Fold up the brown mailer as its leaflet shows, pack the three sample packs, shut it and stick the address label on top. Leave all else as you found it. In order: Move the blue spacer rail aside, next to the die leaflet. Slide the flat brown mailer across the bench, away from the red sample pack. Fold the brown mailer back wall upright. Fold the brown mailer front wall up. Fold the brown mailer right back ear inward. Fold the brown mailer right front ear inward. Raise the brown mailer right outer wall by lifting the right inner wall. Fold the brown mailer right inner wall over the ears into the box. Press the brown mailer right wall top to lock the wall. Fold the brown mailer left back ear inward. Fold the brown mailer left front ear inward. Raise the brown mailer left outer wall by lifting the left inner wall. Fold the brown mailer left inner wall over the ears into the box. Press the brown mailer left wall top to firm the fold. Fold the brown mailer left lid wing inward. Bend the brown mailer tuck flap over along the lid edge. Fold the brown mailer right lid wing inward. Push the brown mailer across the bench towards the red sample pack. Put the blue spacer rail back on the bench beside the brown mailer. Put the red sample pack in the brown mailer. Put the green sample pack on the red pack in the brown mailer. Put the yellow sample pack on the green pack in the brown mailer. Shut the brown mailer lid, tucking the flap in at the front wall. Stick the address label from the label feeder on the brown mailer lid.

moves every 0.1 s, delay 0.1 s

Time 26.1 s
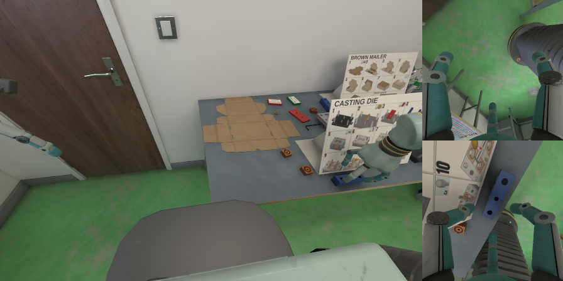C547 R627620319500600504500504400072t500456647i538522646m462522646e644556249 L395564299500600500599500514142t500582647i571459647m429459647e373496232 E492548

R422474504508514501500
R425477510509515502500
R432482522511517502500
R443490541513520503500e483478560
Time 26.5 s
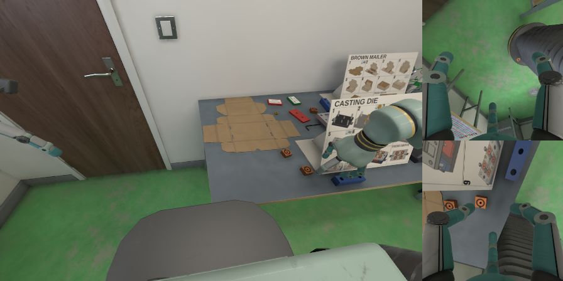C547 R601611322501599513484513402072t500456647i538522646m462522646e644553258 L395564299500600500599500514142t500582647i571459647m429459647e373496232 E492548

R452496557514522503500e478478567
R458500567515524503500e471478570
R459501570515525503500
R459501570516525503500
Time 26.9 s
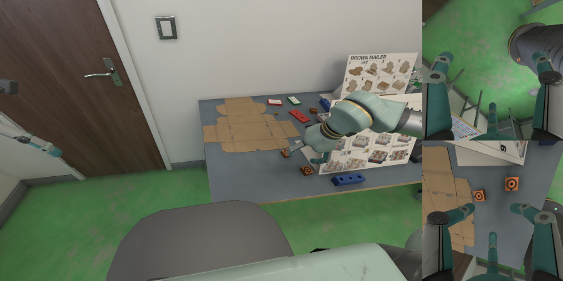C547 R584609339504596528461527412072t500456647i538522646m462522646e637546279 L395564299500600500599500514142t500582647i571459647m429459647e373496232 E492548

R465501571515523503500
R480503572513520502500
R498503575511516502500e467503539
R514504576509513501500
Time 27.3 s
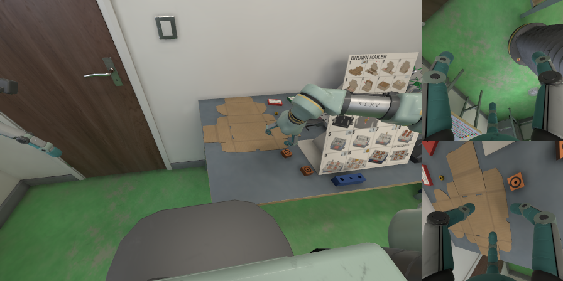C547 R573610364511590541439539431072t500456647i538522646m462522646e624544300 L395564299500600500599500514142t500582647i571459647m429459647e373496232 E492548

R522504577508511501500
R526505577507510501500
R527505578507510501500
R528505578507510500500
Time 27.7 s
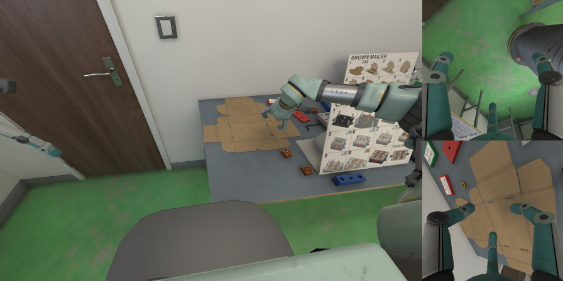C547 R577611390516587548429543444072t500456647i538522646m462522646e615546311 L395563298500600500599500514142t500582647i571459647m429459647e373496232 E492548

R528505574507510500500
R529508565506508500500
R530512554505506500500
R534518540
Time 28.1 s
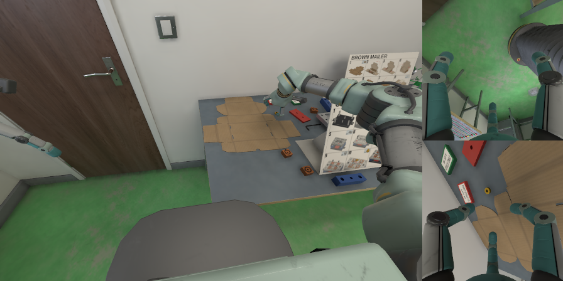C547 R586614416521583551423546455072t500456647i538522646m462522646e601552321 L395563298500600500599500514142t500582647i571459647m429459647e373496231 E492548

R535521529502502500500
R529517515
R517509506
hold
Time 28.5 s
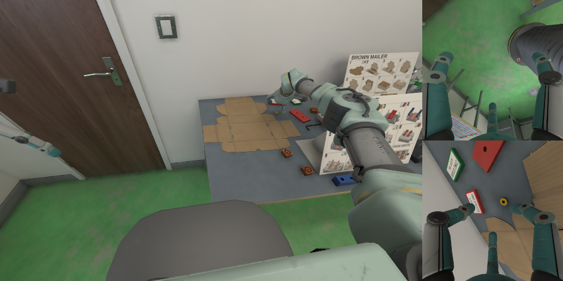C547 R596620428522582552422547459072t500456647i538522646m462522646e588560327 L395563298500600500599500514142t500582647i571459647m429459647e373496231 E492548

R502499498
hold
hold
hold
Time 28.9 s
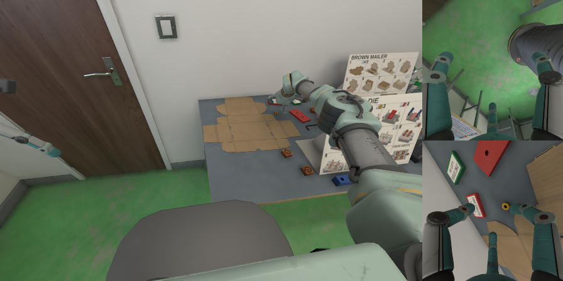C547 R598621428522582553422547459072t500456647i538522646m462522646e587561327 L395563298500600500599500514142t500582647i571459647m429459647e373496231 E492548

hold
R501498496
hold
R501498496
hold
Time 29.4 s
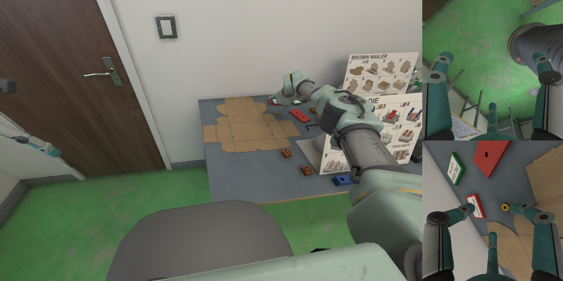C547 R598621428522582553422548459072t500456647i538522646m462522646e587561327 L395563298500600500599500514142t500582647i571459647m429459647e373496231 E492548

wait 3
L499499499501498500500
L496500498502496499500
L491501498503492497500
L486502498504488496500
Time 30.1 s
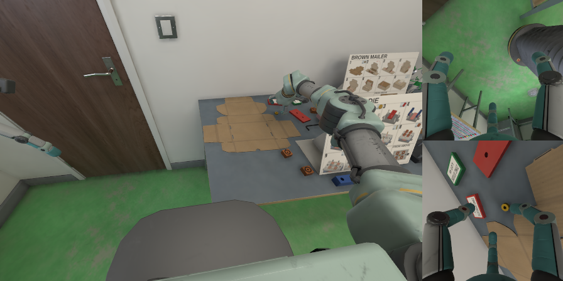C547 R598622428522582553422547459072t500456647i538522646m462522646e588561327 L394564298500600501599500515142t500582647i571459647m429459647e373496231 E492548

L482504498505484494500
L479507499506480493500
L476511499506477491500
L475515500506474489500
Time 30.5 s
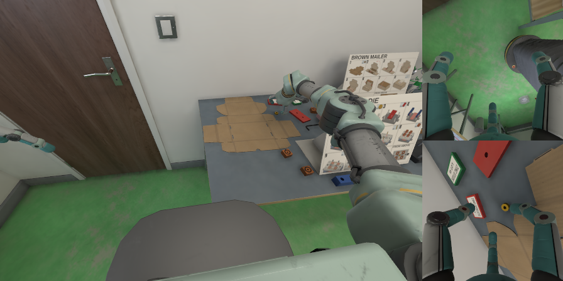C547 R598621428522582553422547459072t500456647i538522646m462522646e588561327 L389565298506600506595492531142t500582647i571459647m429459647e368503226 E492548

L475519501506471487500
L476524504505469485500
L479529507504469483500e480555491
L483534511503469481500e481561496
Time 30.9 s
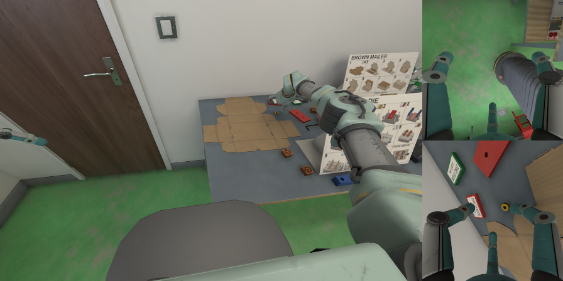C547 R598621428522582553422547459072t500456647i538522646m462522646e588561327 L381571300517597517577476559142t500582647i571459647m429459647e362516219 E492548

L490539516501469479500e483567503
L498543522499470478500e486570511
L508545529497471477500e490571521
L519545536495474477500e494572531
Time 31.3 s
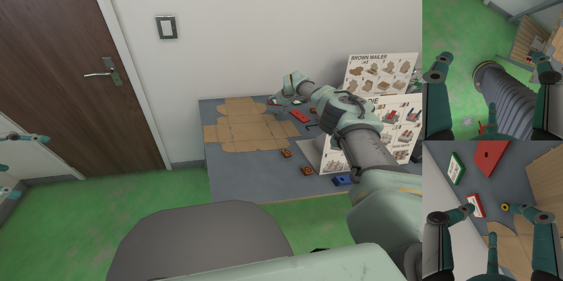C547 R599622428522582553422548459072t500456647i538522646m462522646e588561327 L377584305532591528544460581142t500582647i571459647m429459647e356538219 E492548

L530544543493476477500e499570540
L539542550492478478500e505567551
L546538557490479481500e511560561
L553533562489481484500e517551569
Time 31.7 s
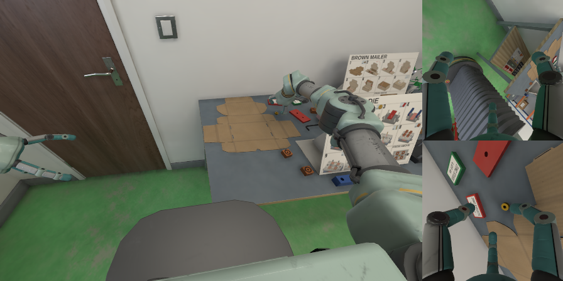C547 R598621428522582553422548459072t500456647i538522646m462522646e588561327 L385599319546582533507460591142t500582647i571459647m429459647e355560230 E492548

L560527565488483487500e522538574
L567520565488485490500e527527578
L572512563489487494500e531516578
L574505560490488497500e535505578
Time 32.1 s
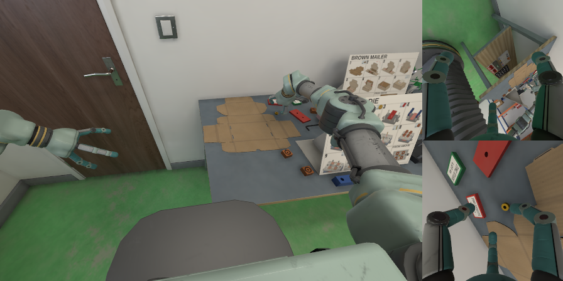C547 R599622428522582553422548459072t500456647i538522646m462522646e588561327 L404610341554578532482474595142t500582647i571459647m429459647e362575253 E492548

L571500558491487501500e538495575
L565495555493487504500e541487572
L560491551495487507500e542481565
L555487547498487508500e542476558
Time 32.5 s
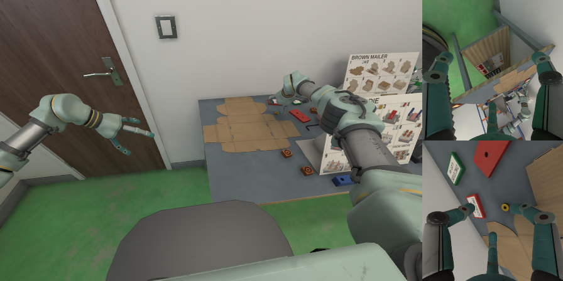C547 R598622428522582553422547459072t500456647i538522646m462522646e588561326 L428612361550581530468485594142t500582647i571459647m429459647e373575278 E492548

L549484542500487509500e542473552
L543481537502488510500e540471544
L537480532503489509500e538471538
L532480527504491508500e534471531
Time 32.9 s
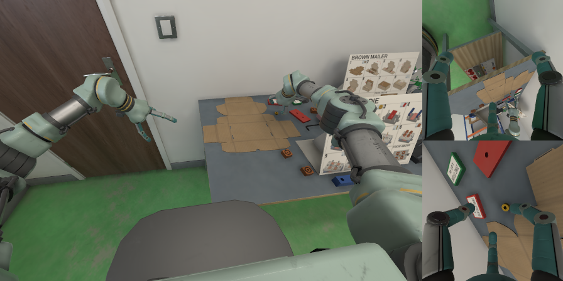C547 R598622428522582553422547459072t500456647i538522646m462522646e588561326 L445608376537586535456483588142t500582647i571459647m429459647e387566295 E492548

L526481522505492507500e530475525
L520483518505493506500e525478519
L515486514504495505500
L509489510503496504500
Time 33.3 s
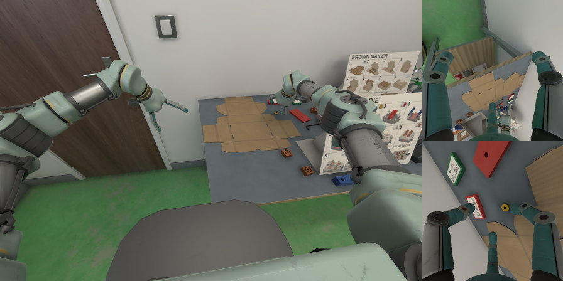C548 R598622427522582553422547459072t500456647i538522646m462522646e588561326 L454601385525587542450475583142t500582647i571459647m429459647e396557304 E492548

L505493505
hold
L500498499501499500500
hold
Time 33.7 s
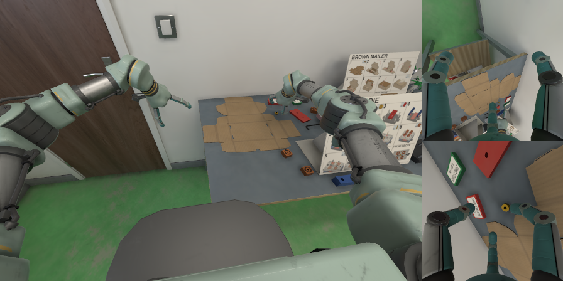C548 R598622427522582553422547459072t500456647i538522646m462522646e588561326 L457599388521587545448471580142t500582647i571459647m429459647e400554307 E492548

hold
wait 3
L499498498
L499497497
hold
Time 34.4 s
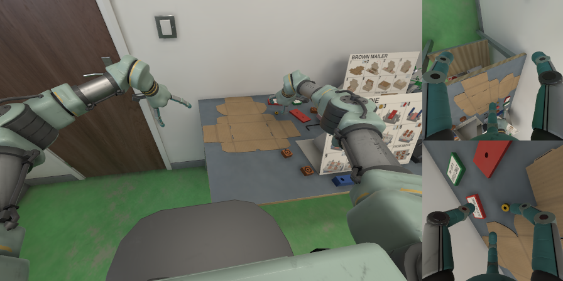C547 R598622427522582553422547459072t500456647i538522646m462522646e588561326 L457599388520587546447471580142t500582647i571459647m429459647e400554307 E492548

hold
hold
R498506495 L500503503t500497500i498501500m502501500
R496515493 L501507507t500489500i490506500m510506500
R495521491500501500500 L502511510t500488500i490506500m510506500
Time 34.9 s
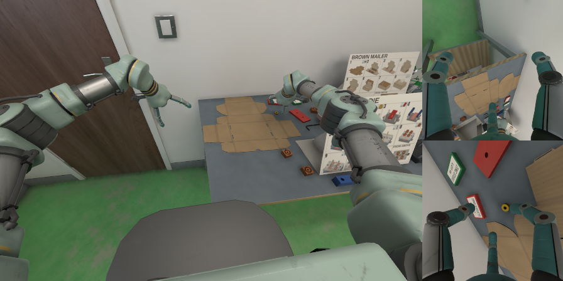C547 R598622427522582553422547459072t500456647i538522646m462522646e588561326 L457599388520587546447471580142t500581647i571459647m429459647e400554307 E492548

R495520491 L502512511t500490500i490506500m510505500
R496515493 L502512510t500493500i491505500m509505500
R495511494 L503512510t500494500i490505500m510506500
R489506495 L502511510t500495500i490505500m509506500
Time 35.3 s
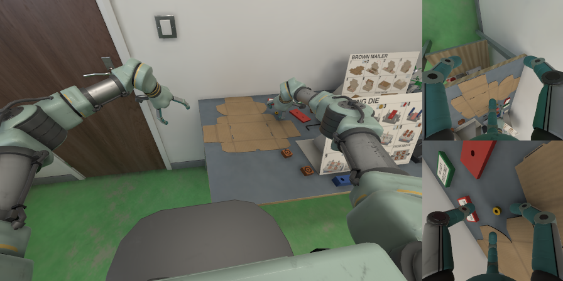C548 R597629426523582553422547460072t500456647i538522646m462522646e589564325 L458603392521587545447471580118t500568647i558467647m442466647e403556308 E492548

R481502495500499500500 L502511511t500494500i491506500m509506500
R472500494500498500500i501503501 L503512511t500493500i491506500m510506500
R466499494500497501500i502505501 L502512512t500492500i490506500m510505500
R462499493500496501500i502506502 L502511511t500492500i496502500m504502500
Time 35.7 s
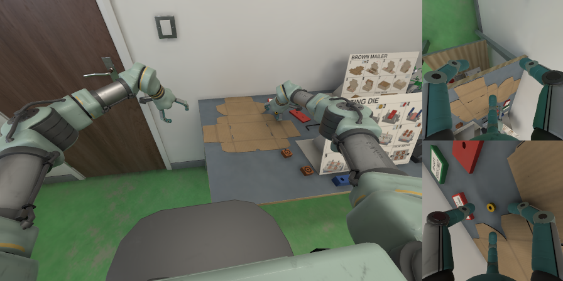C547 R592631425522582553422548459070t500456647i536518646m462522646e589565325 L459607396521587545447471580095t500560647i546473647m454474647e407559310 E492548

R461499492499496502500i503507502 L502511511t500492500i496502500m504502500
R460500492499496502500i503508501 L503511511t500492500i497502500m503502500
R460500492499496502500i503509501 L503511511t500492500
R460500493500496501500i503509501 L502511511t500495499i489506498m511506498
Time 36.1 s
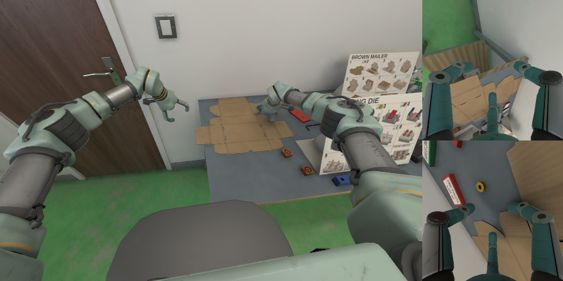C547 R581631423519583553423546456070t500456647i537518647m462522646e588563326 L460612401521587545447471580079t500550647i540477647m460477647e412561312 E492548

R459500492500496501500i503510501 L502511511t500498500i499501500m501501500
R459500493500496502500i504511501 L502511511t500499500
R459501492499496502500e483499506 L503511511t500499500
R460501493499496502500i505511501 L503512511
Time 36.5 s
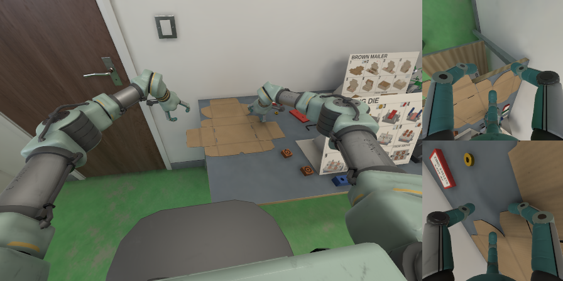C547 R568630422516583554425546452070t500456647i537519647m462522646e586563327 L461616405521587545447471580069t500545647i536479647m464479647e418563314 E492548

R459501492499496502500 L503512511500501500500
R460501492499496502500i505512501 L502512511
R462501493500496501500 L501511510
R471501494500497501500i505512500 L501507506
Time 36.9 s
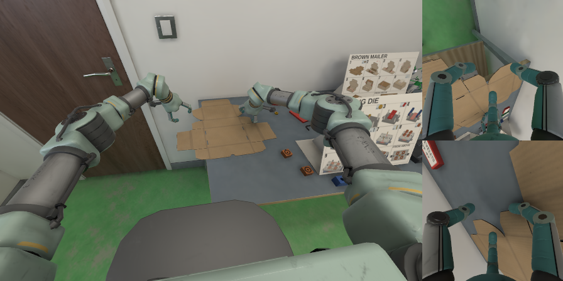C547 R555630420512584553427544448071t500456647i537520647m462522646e582562328 L462620409521587545448471580071t500544647i538479647m462478647e426565316 E492548

Ri505512500
R492502497i505512500
hold
Ri504512501
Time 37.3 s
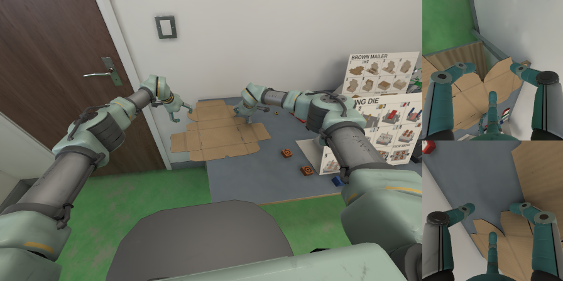C547 R549630419510584554428544446072t500456647i538521646m462522646e579561329 L462623411521587545448471580071t500544647i538479647m462478647e430566317 E492548

hold
Ri504512501
hold
Ri504513501 L499498497
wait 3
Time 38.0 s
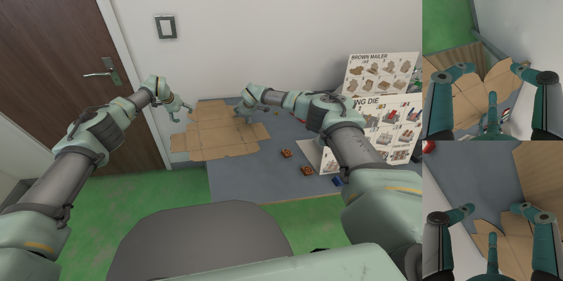C547 R549630419510584554428544446072t500456647i538522646m462522646e579561329 L462622411521587545448471580071t500544647i538479647m462478647e430566317 E492548

R497502496500497501500 L504506489500498500500
R497501495500493502500 L508513481501496500500
R497501494499490502500 L510519476500496500500
R498501494499489503500 L510518478500496500500
